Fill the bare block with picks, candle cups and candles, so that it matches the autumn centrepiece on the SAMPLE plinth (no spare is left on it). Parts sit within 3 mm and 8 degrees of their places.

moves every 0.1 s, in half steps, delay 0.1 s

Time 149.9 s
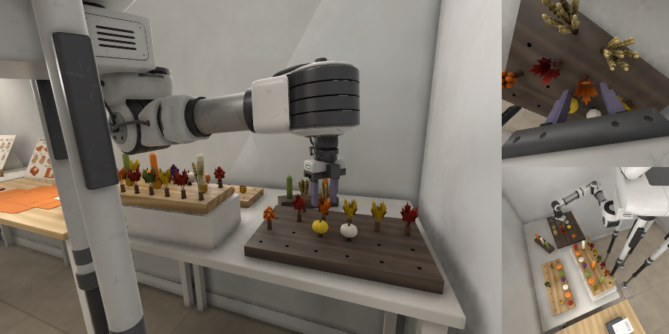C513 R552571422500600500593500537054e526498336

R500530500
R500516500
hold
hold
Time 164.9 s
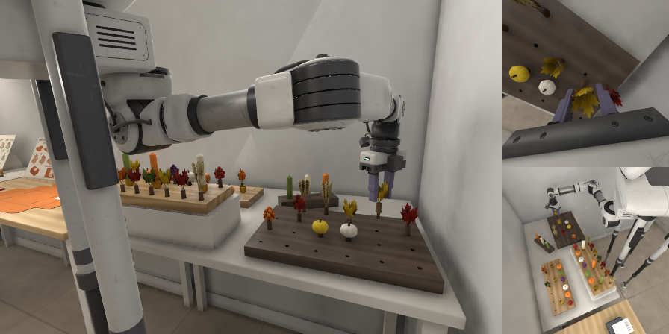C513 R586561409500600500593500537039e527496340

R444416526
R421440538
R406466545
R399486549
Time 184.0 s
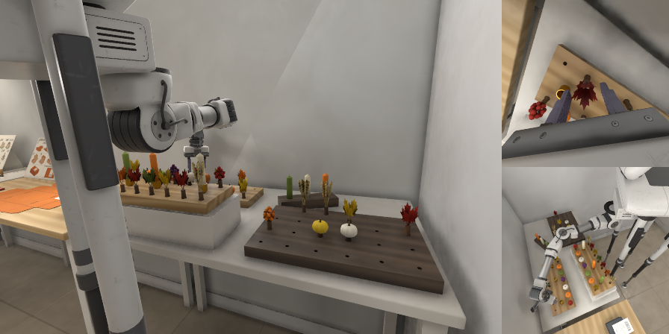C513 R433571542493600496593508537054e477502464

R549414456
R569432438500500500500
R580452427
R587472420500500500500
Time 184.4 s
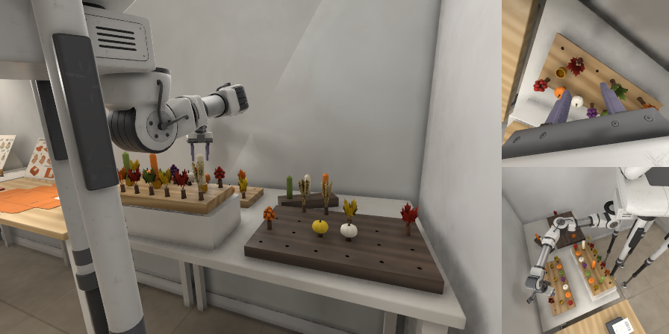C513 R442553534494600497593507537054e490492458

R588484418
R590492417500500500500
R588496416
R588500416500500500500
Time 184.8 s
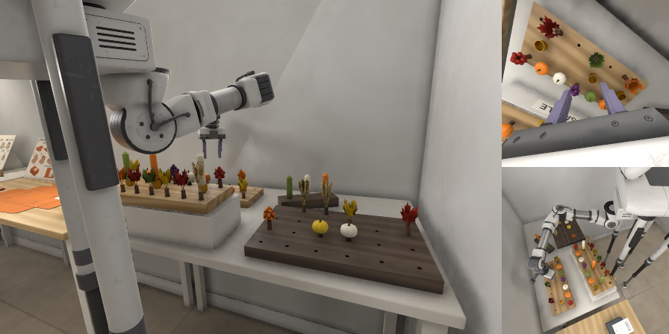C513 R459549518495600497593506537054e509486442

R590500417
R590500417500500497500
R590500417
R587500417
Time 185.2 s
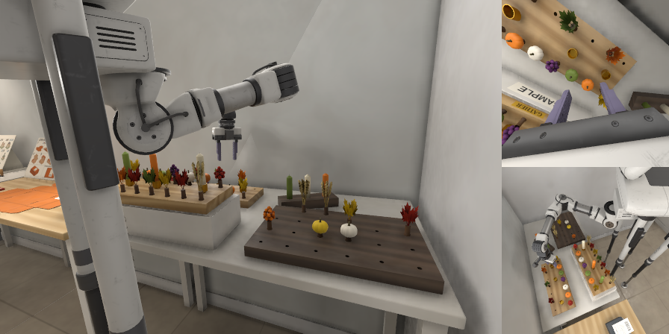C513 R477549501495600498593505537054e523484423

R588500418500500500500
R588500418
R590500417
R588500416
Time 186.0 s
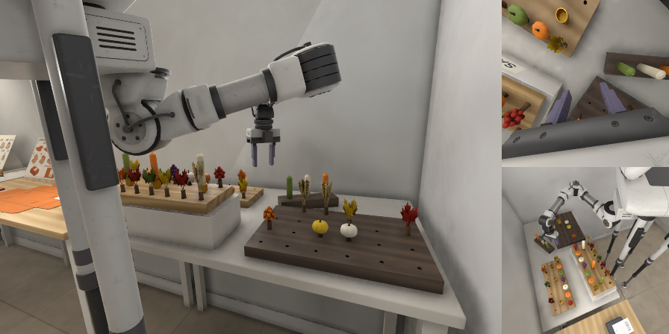C513 R513549468497600499593503537054e534483380

R588500418500500497500
R588500418
R588500416
R590500417
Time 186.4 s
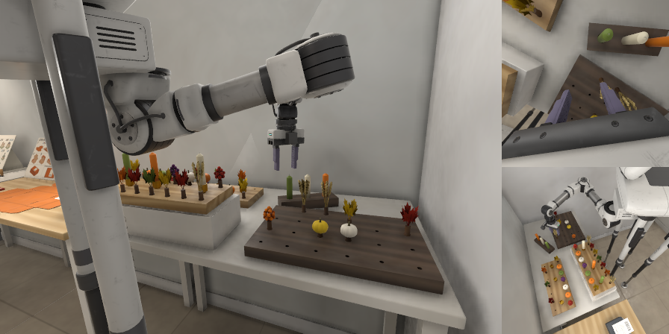C513 R531549451498600499593502537054e532484361

R588502418
R588504418500500497500
R587506417
R587510417
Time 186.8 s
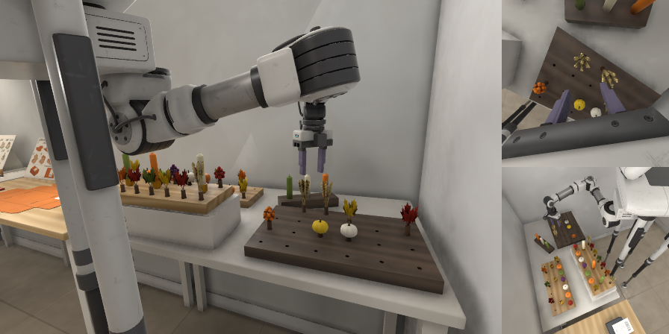C513 R548550434498600499593502537054e528486347

R585516421
R573526434501500499500
R553536451
R528540474500500497500
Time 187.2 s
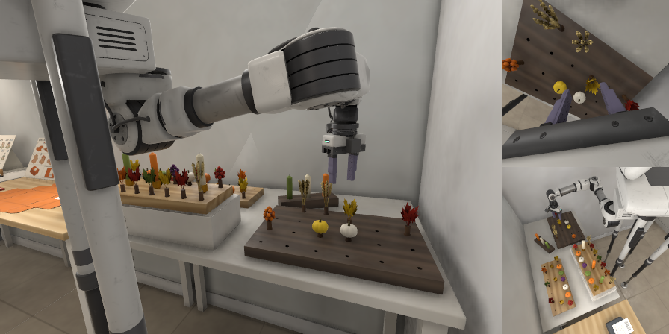C513 R565553419499600500593501537054e525489338

R511534491
R500522500
R499512501501500499500
hold
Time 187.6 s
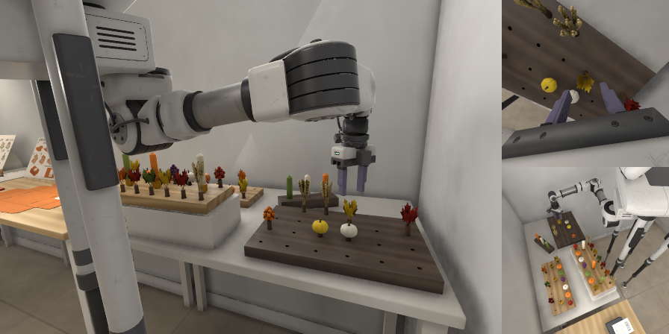C513 R569559415500600500593501537054e525493337

R500502500
hold
hold
R500514500
R500528500
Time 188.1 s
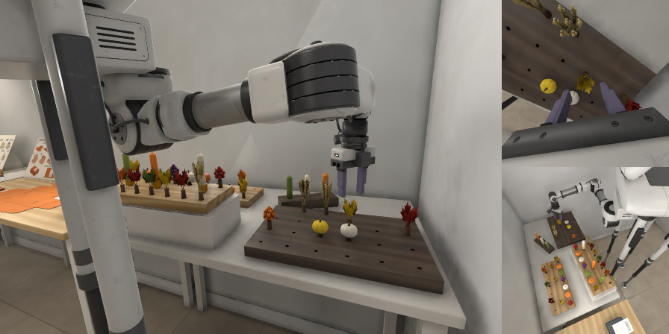C513 R569560415500600500593500537054e525493336

R500544500
R500552500
R500554503
R499548501
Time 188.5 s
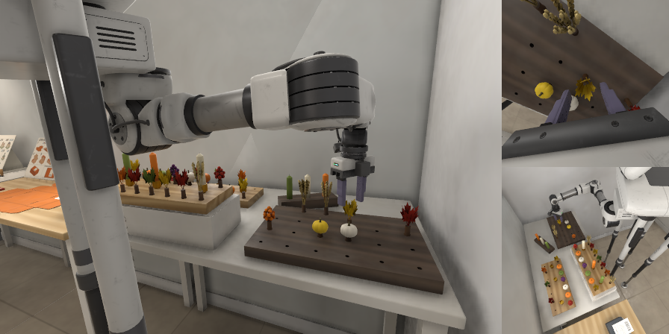C513 R569568415500600500593500537054e525497337

R500536500
R499524499
R500510500
hold
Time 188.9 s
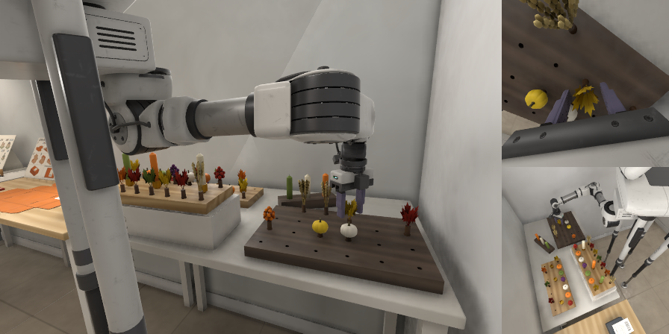C513 R569575415500600500593500537054e526501337

hold
hold
R500500500500500500478
hold
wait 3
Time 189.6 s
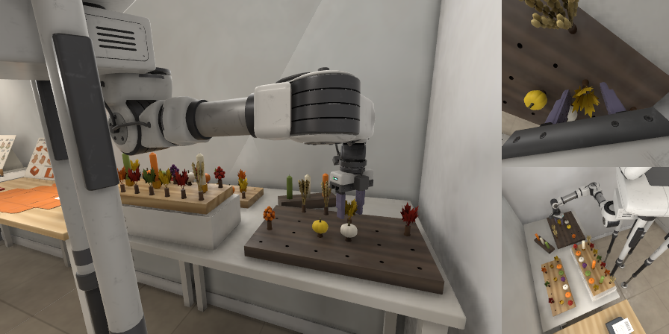C513 R569576415500600500593500537049e526501337

hold
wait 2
R500498500
R500492500
R500486500
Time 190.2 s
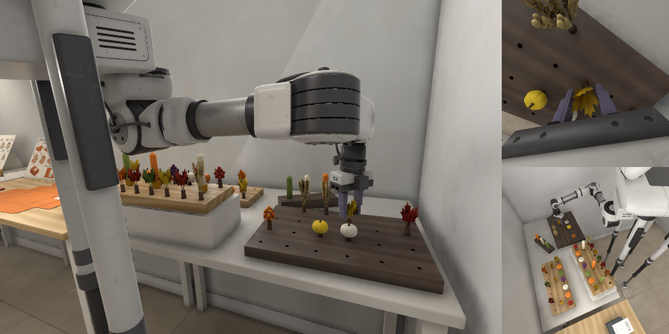C513 R569576415500600500593500537039e526501337

R501480499
R501476499
R500474500
R496468501
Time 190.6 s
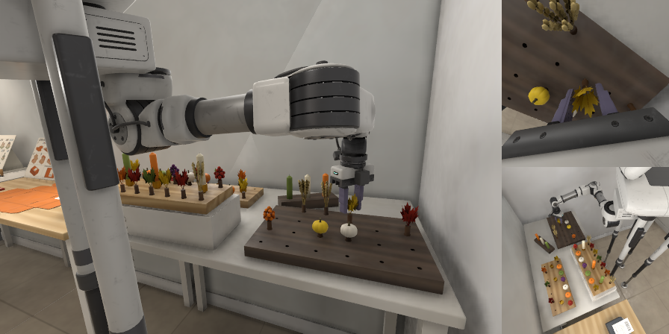C513 R569571415500600500593500537039e526499337

R494458503
R480448512
R455444526
R430450540
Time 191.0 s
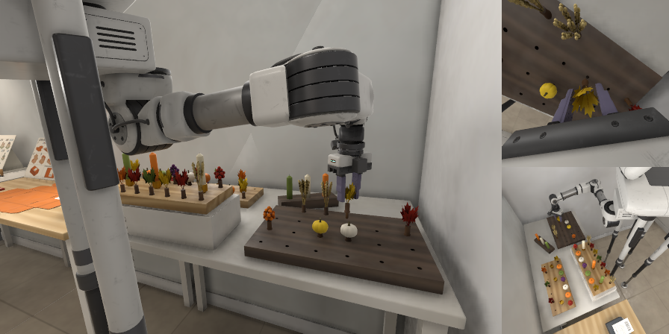C513 R566563417500600500593500537039e525495336

R410458549e502478510
R400470553
R397478556
R396482558
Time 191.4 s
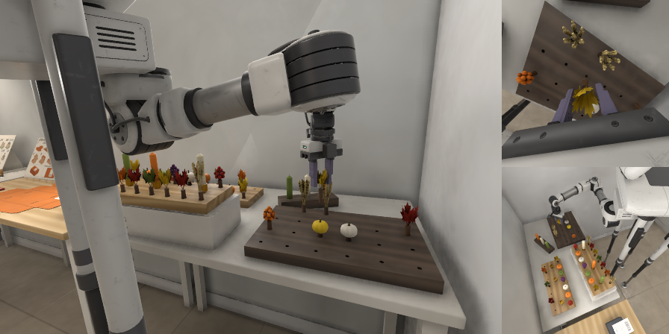C513 R548555427501600500593499537039e525489338

R395486559
R396488560
R396490560
R396488563
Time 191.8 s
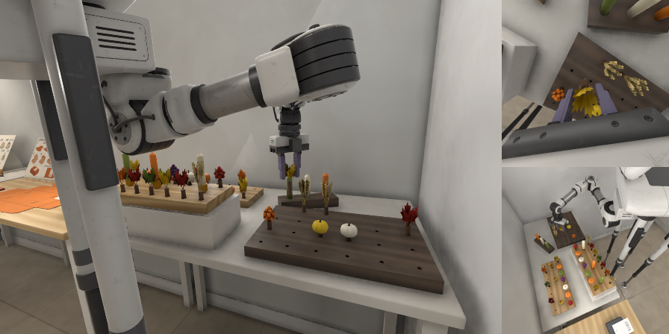C513 R527552439501600500593499537039e528485347

R399488566
R403488570
R407490575
R409490579
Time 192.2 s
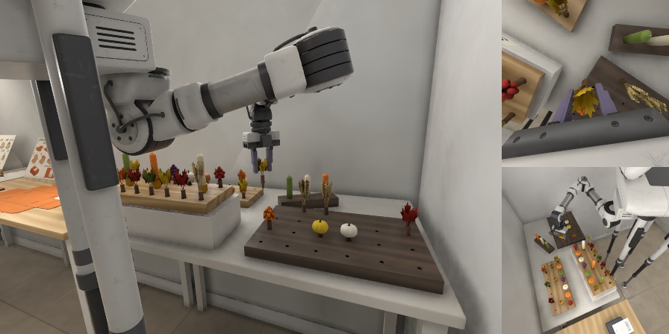C513 R507550452501600500593499537039e532482363

R412490582
R415490584
R420490587
R425490591
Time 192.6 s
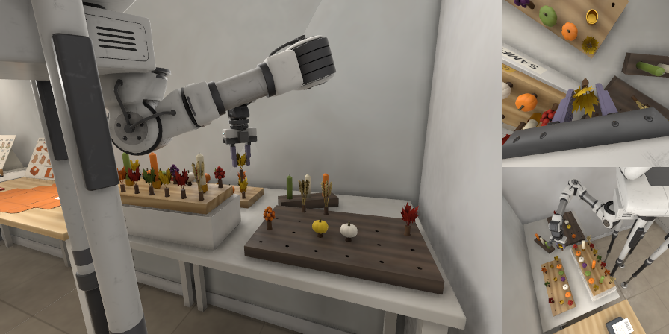C513 R489548469500600500593499537039e532479387

R427490594500500500500
R430490597
R433490600
R437490601
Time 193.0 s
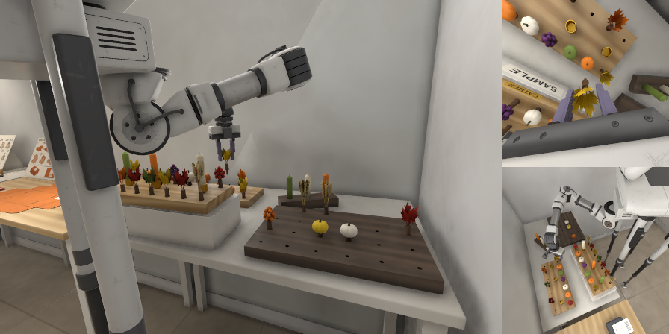C513 R474546489501600500593500537039e526478411

R440490604500500500500
R445494605
R443498607
R445506605
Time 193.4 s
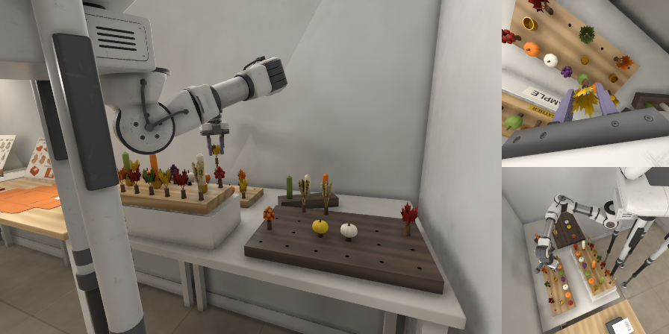C513 R462544510500600499593500537039e515479433

R443514604
R449534598
R453558588
R465576567
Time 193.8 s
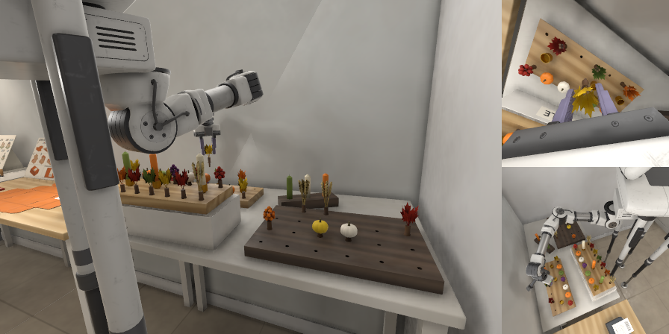C513 R451548530500600500593500537039e498484450

R481582540
R495572517
R501554504500500500500
R500534500
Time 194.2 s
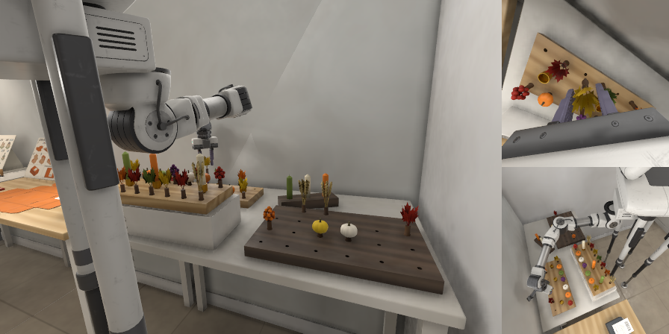C513 R447562538500600500593500537039e490494458

R500520500
R500510500
hold
hold
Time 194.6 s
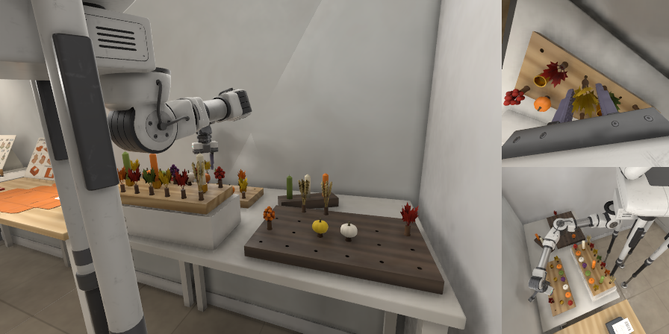C513 R447566538500600500593500537039e489497459

hold
R503504500
R503508500
R503512500
R501512501
R500512500
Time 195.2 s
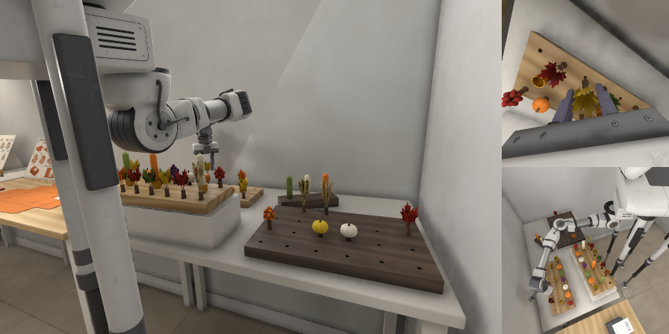C513 R447568538500600500593500537039e490497459

R500512500
R500512500
R500512500
R500512500
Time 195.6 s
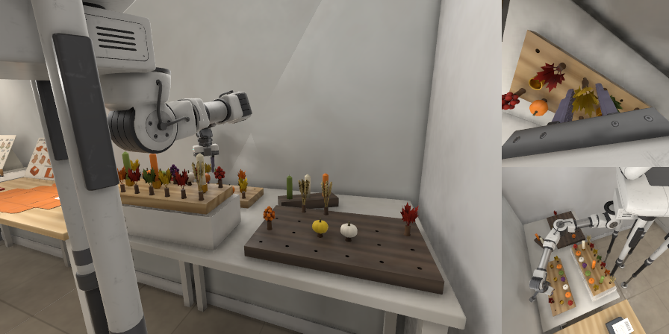C513 R447570538500600500593500537039e489499459

R500512500
R500512500
R499514499
R500514500
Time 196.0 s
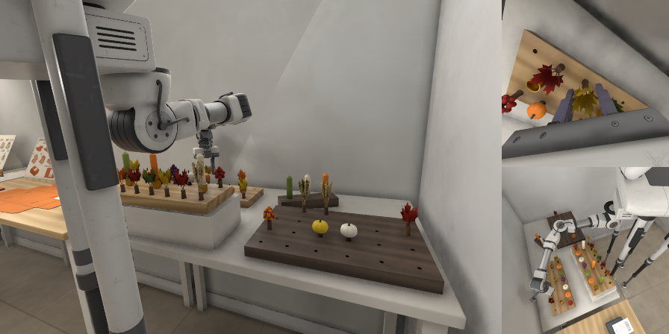C513 R447572538500600500593500537039e489500459

R500512500
R500510500
R500508500
R500504500
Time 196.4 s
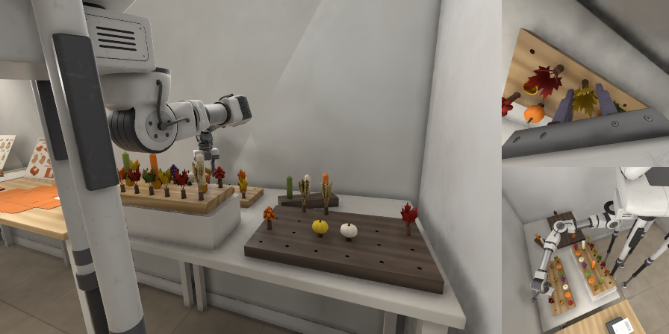C513 R447575538500600500593500537039e489501459

hold
hold
R500504500500500500515
hold
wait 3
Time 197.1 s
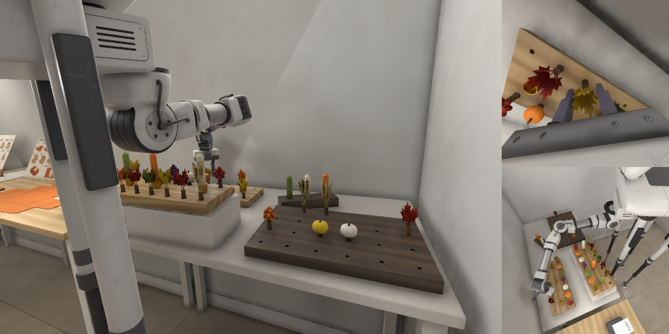C513 R447575538500600500593500537039e489501459

hold
R500494500
R500480500
R503460500
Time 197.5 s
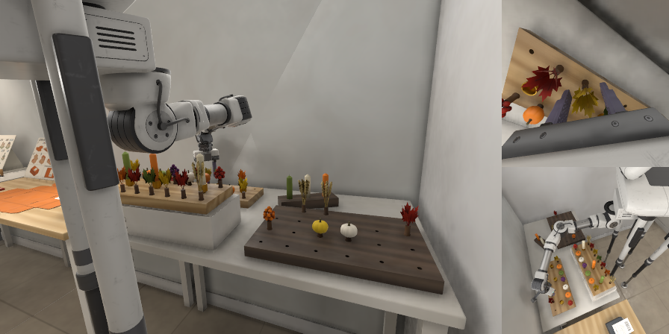C513 R447575538500600500593500537054e489501459

R506436497
R514420489
R534412471
R556418454
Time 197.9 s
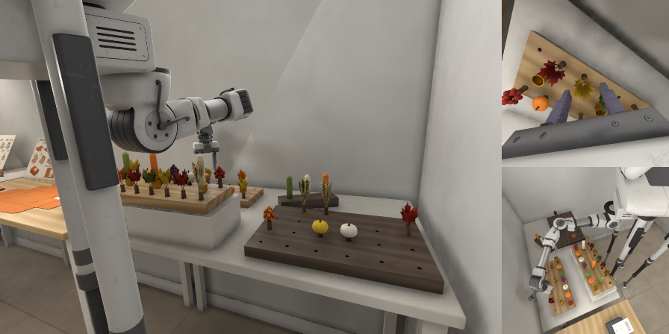C513 R448564537500600500593500537054e491495458

R573438437500500500500
R581458428
R587476426
R588484424
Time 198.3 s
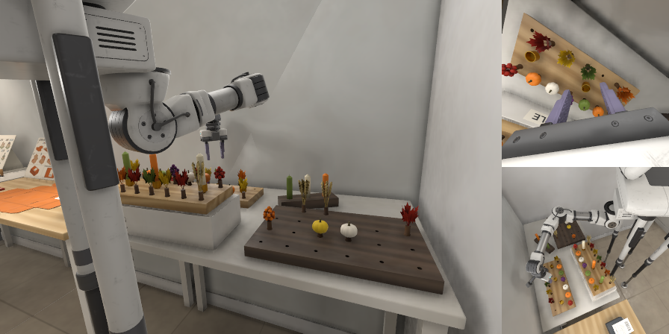C513 R461551525501600501593499537054e505486446

R588494421
R588498421
R590498423
R590498423500500500500
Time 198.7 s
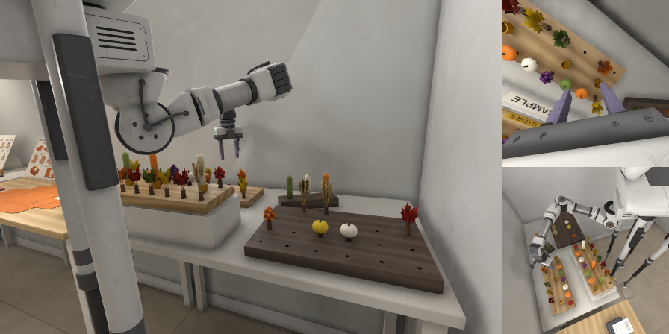C513 R479549509501600500593499537054e519483428

R590500423
R588500421
R590498423
R590498423
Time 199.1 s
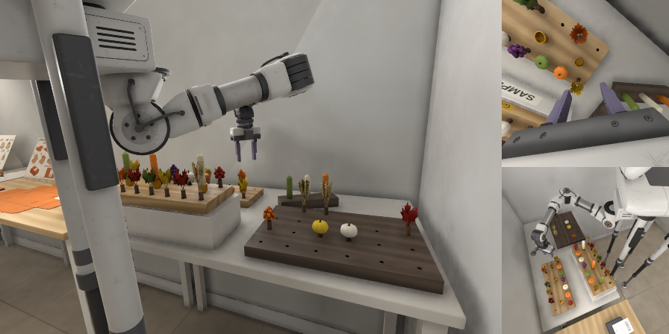C513 R495549496501600501593499537054e528481409

R590500423
R588500421
R588500421
R590500423500500500500
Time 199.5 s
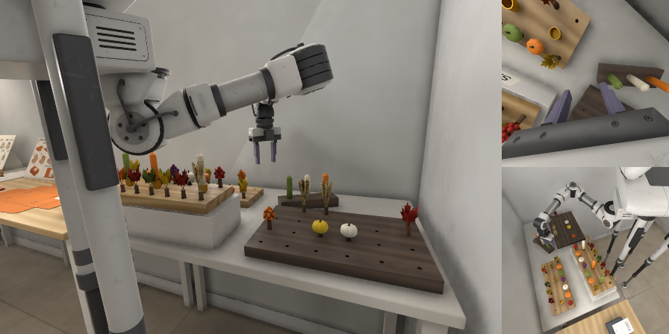C513 R516549478501600500593499537054e533481389

R590500423
R590500423
R590500423
R588500421
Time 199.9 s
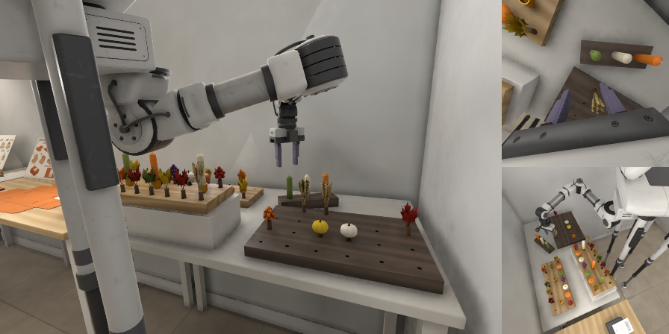C513 R534549462500600500593500537054e533482371

R588500421
R590500423
R590502423
R590502423
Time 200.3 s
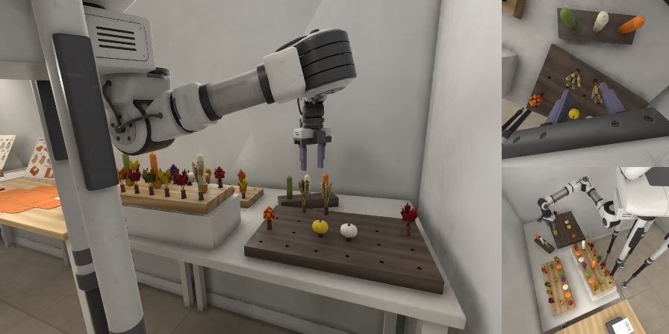C513 R552549446500600500593500537054e531484358

R588500421
R590500423
R590502423500500500500
R590502423
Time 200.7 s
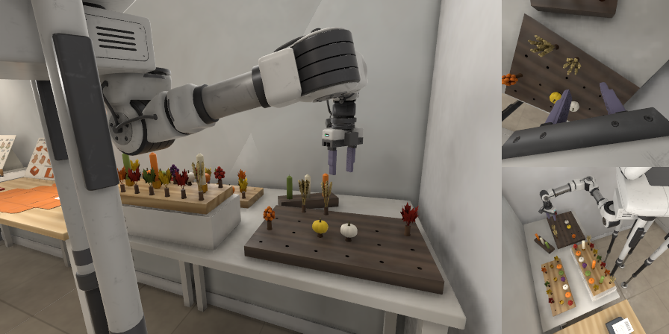C513 R570549430500600500593500537054e529486349

R588504421
R588508421
R588512421
R583520427
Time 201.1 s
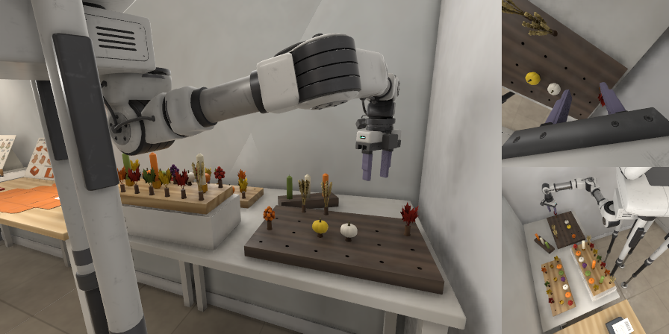C513 R588549415500600500593500537054e529489346

R566530441
R546538461
R522538483
R506532497
